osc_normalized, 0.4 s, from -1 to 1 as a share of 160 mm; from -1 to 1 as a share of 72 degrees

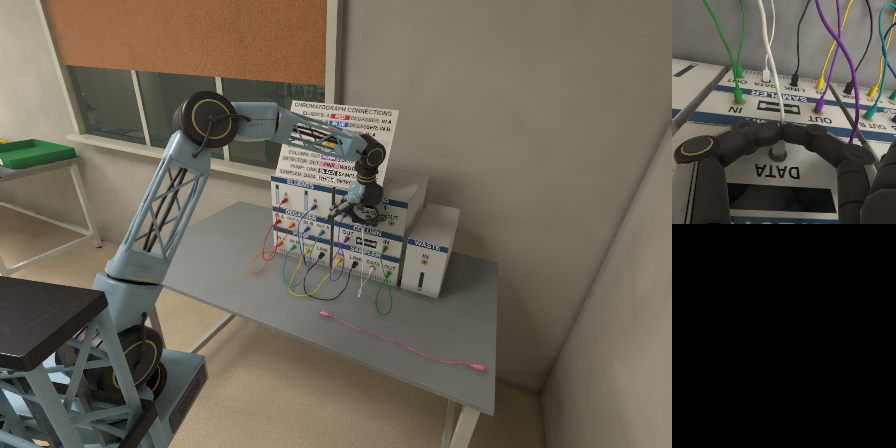R 707 -442 257, 23 -1 -97, 15 99 2, 0, tips 0 -15 159, 30 126 156, 0 6 161, -30 126 156. Base. Camera -340 -492 774, 88 13 -45, 16 -99 4

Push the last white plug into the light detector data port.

[0.000, 0.000, 0.000, 0.000, 0.000, 0.000, 1.00, 0.000, 0.000, 0.000, 0.000, 0.000, 0.000, 0.000, 0.000, 0.000, 0.000, 0.000, 0.000, 0.000, 0.000, 0.000]
